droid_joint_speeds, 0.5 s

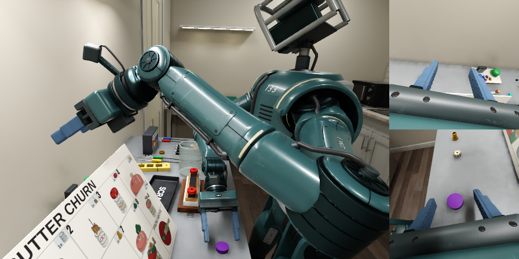R joints 64 5 -107 102 -123 28 4, 236 210 34, -17 75 -63, 98 22 0, 73. L joints 67 76 -44 115 -114 66 33, 536 357 359, 82 -7 -57, -9 -100 -1, 61. Torso joints 480. Base. Camera 273 768 499, 8 -96 -28, -99 -10 4

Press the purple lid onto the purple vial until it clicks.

[-0.04, -0.03, -0.01, -0.05, -0.01, -0.03, -0.02, 0.51, 0.00, 0.00, 0.00, 0.00, 0.00, 0.00, 0.00, 0.45, 0.000, 0.000, 0.000, 0.000]
